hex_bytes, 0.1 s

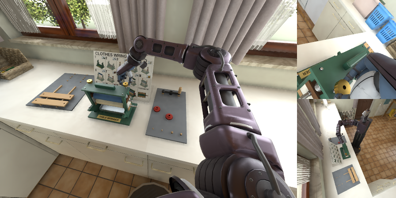R -116 339 434, 0 100 0, -99 0 -13, 11, tips 13 24 104, 13 57 105, 6 37 53, -8 36 47, -18 35 43. Base. Head -28 46. Camera 560, 0 72 69, 100 0 0

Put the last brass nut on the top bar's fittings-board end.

803806815800800800FFF800800800800800800800800800800800800800800800800800800800800
